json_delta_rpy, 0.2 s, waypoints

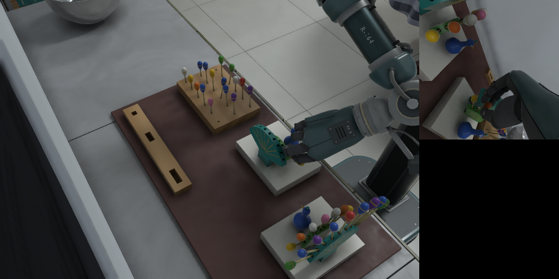R 524 13 983, 5 -60 -80, 100 2 5, 7, tips 15 36 124, 24 56 125, 5 59 125, -10 43 56, -22 42 51. Base. Camera 905 302 1585, -32 -53 -79, -85 53 0

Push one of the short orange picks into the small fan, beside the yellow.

{"arm": {"position": {"x": 0.0, "y": 0.9, "z": 1.4}, "grip": 0.12, "thumb": {"thumb_x": 0.0, "thumb_y": -2.2, "thumb_z": 0.0}, "index": {"index_x": -0.1, "index_y": 2.3, "index_z": -0.1}, "middle": {"middle_x": 0.0, "middle_y": 3.0, "middle_z": 0.0}, "ring": {"ring_x": -0.3, "ring_y": -0.6, "ring_z": 0.2}, "little": {"little_x": 0.7, "little_y": -0.8, "little_z": 0.4}}}
